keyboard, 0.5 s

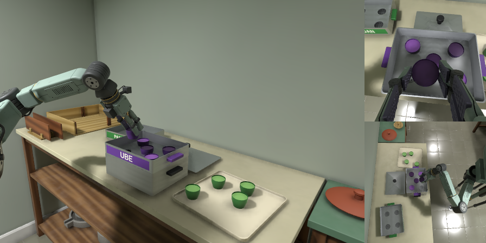R -186 273 883, 32 82 48, 83 -1 -55, 52. Base. Camera 485, 1 27 96, 100 -2 0

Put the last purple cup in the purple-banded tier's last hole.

> a33 f15 w25 q2 x4
